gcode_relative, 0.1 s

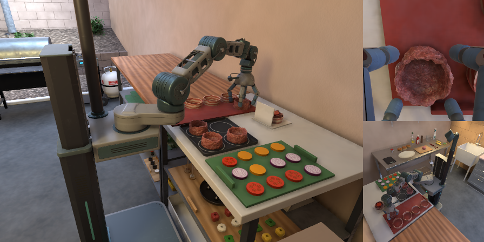R 696 109 52, 0 0 -100, 70 72 0, 99, tips 0 -57 158, 60 0 158, 0 60 158, -60 0 158. Base. Camera -99 -903 527, 35 83 -44, 92 -39 1

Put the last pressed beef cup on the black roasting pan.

G91 G1 X-0.1 Y0.0 Z-3.3 A0.0 B0.0 C0.0 S90.9
M100 (thumb) 0.0 1.6 0.0
M100 (index) -1.6 0.0 0.0
M100 (middle) 0.0 -1.8 0.0
M100 (ring) 1.8 0.0 0.0
